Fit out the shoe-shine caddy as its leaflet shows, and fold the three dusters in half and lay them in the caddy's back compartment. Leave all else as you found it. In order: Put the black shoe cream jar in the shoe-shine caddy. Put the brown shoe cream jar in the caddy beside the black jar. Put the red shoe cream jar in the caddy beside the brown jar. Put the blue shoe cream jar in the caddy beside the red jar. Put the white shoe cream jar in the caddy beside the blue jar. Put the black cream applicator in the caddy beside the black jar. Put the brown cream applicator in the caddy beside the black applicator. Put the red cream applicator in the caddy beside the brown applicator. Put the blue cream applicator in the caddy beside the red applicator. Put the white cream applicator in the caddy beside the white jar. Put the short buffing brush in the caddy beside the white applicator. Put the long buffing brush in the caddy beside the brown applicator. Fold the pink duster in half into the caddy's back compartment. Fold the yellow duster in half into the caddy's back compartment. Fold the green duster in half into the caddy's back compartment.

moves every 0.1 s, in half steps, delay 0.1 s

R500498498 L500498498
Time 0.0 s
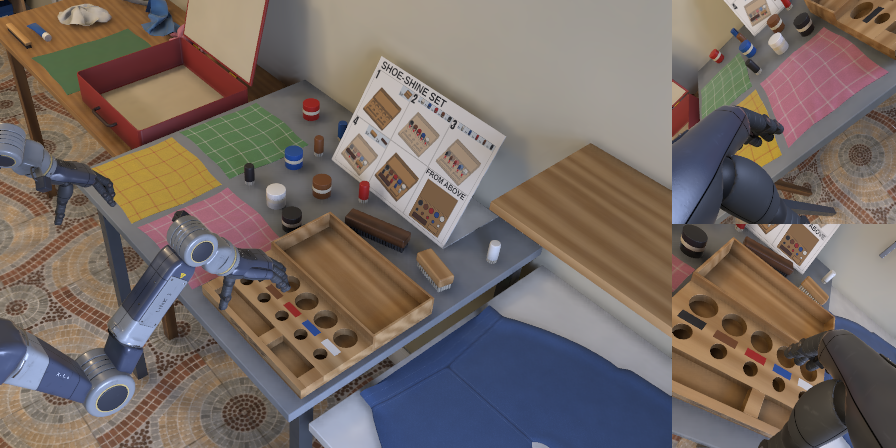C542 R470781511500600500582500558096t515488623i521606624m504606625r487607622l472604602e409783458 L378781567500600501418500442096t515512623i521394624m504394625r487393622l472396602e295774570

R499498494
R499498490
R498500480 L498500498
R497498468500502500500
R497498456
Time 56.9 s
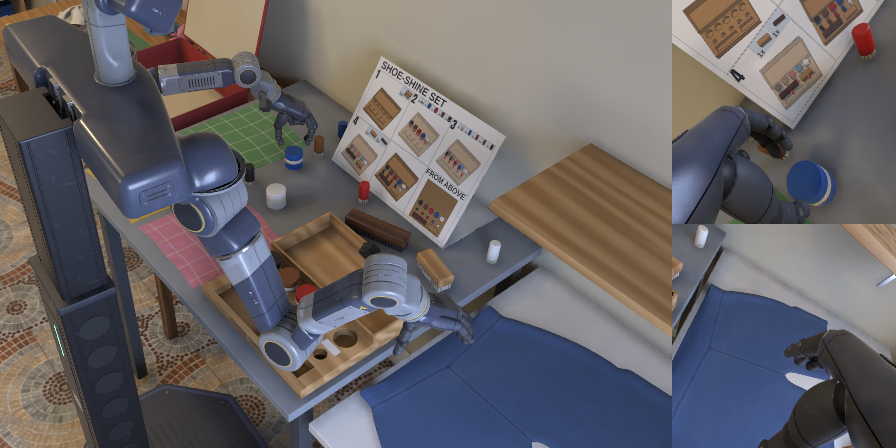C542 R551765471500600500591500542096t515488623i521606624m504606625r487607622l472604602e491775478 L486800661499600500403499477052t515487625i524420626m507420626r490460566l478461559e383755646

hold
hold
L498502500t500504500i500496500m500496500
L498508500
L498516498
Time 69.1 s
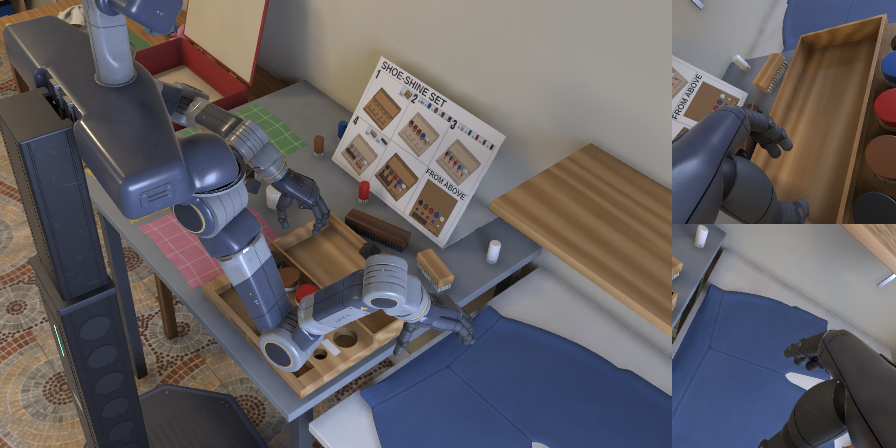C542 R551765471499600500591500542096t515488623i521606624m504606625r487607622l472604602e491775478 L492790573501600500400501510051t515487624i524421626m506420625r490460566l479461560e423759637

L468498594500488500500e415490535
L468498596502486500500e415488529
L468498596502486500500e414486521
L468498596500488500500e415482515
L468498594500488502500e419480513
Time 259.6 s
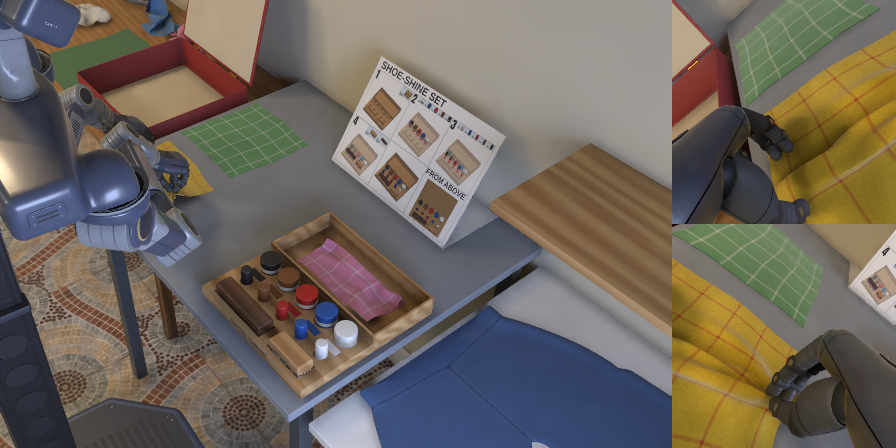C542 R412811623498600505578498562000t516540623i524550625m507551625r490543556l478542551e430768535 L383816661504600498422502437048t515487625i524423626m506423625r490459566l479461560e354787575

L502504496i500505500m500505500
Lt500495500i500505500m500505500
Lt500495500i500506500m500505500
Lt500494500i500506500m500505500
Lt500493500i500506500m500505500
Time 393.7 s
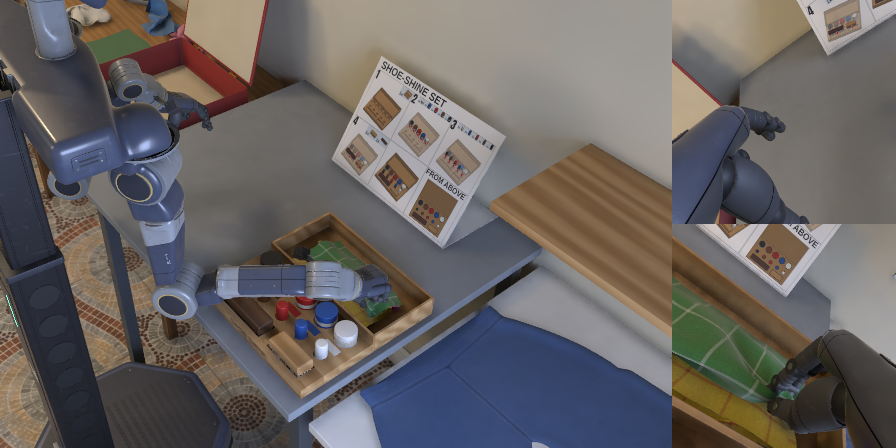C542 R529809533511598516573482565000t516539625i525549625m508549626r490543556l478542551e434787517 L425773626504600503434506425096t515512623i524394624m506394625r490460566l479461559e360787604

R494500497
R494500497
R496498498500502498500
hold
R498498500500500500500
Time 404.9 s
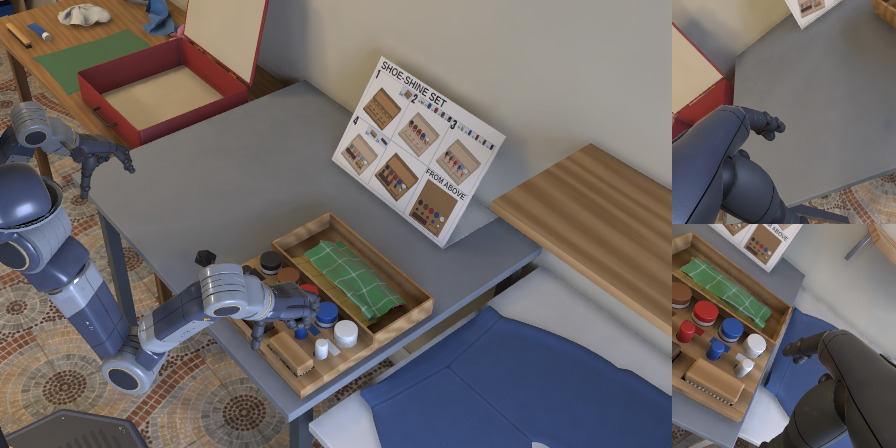C542 R488767478503600507577493563096t515488623i524606624m506606625r490540566l478539560e423778466 L387773584504600503434506425096t515512623i524394624m506394625r490460566l479461559e322786562

done
